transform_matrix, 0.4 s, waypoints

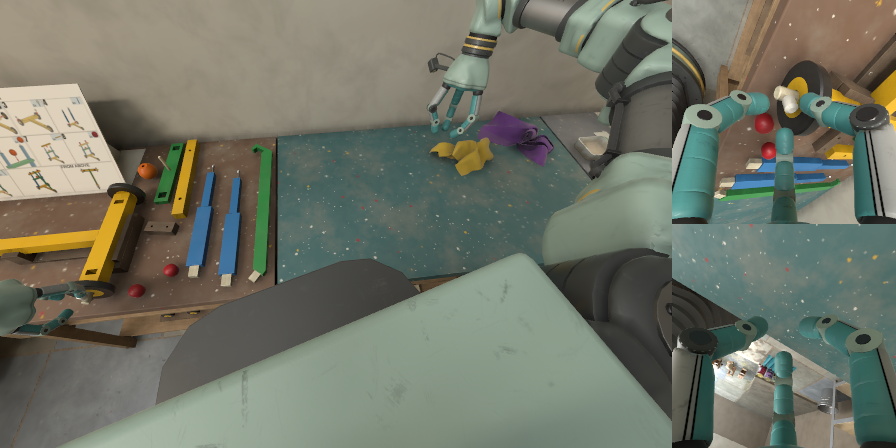R 471 -463 241, -25 23 -94, -27 -95 -16, 32, tips 0 -25 147, 21 12 147, -21 12 147. L 428 466 94, 31 -11 -95, 69 70 15, 32, tips 0 24 147, 20 -12 147, -22 -12 147. Base. Camera 88 -25 647, 48 -19 -86, -37 -93 0
right matrix: 0.930 -0.274 -0.245 0.471 -0.220 -0.949 0.226 -0.463 -0.295 -0.156 -0.943 0.241; gripper: 0.032; thumb: 0.000 -0.025 0.147; index: 0.021 0.012 0.147; middle: -0.021 0.012 0.147
left matrix: -0.651 0.694 0.306 0.428 0.701 0.705 -0.106 0.466 -0.289 0.146 -0.946 0.094; gripper: 0.032; thumb: 0.000 0.024 0.147; index: 0.020 -0.012 0.147; middle: -0.022 -0.012 0.147
base: 0.000 0.000 0.000

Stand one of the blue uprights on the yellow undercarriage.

right matrix: 0.930 -0.274 -0.245 0.471 -0.219 -0.949 0.227 -0.463 -0.295 -0.157 -0.943 0.241; index: 0.020 0.011 0.146
left matrix: -0.318 0.914 0.254 0.450 0.932 0.351 -0.095 0.424 -0.176 0.206 -0.963 0.126; thumb: 0.000 0.023 0.147; index: 0.021 -0.012 0.147; middle: -0.021 -0.012 0.147
